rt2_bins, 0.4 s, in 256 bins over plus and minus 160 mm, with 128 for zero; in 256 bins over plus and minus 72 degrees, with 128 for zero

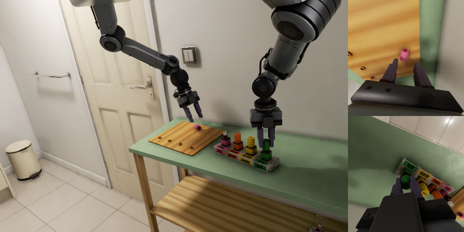R 387 -132 91, 0 0 -100, -79 61 0, 24. L 381 293 73, 14 -27 -95, 98 -7 17, 43. Base. Camera -231 -683 538, 42 83 -36, 86 -50 -14

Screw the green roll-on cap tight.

0 128 128 128 128 128 95 214 128 128 128 128 128 128 139 128 128 128
